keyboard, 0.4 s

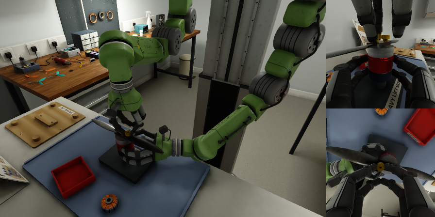R -106 389 470, 2 100 8, -97 0 23, 14, tips 18 -15 147, 18 15 147, -18 6 142, -18 -6 143. L -121 463 464, -100 0 5, 5 0 100, 49, tips 18 32 146, 18 -33 146, -18 -34 146, -18 33 146. Base. Camera 549, 0 56 83, 100 0 0

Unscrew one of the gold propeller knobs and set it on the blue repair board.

R> d7 r1 s5 e29 z5 thumb 0 -8 2 index 0 10 3 middle 0 7 2 ring 0 -7 2 L> x15
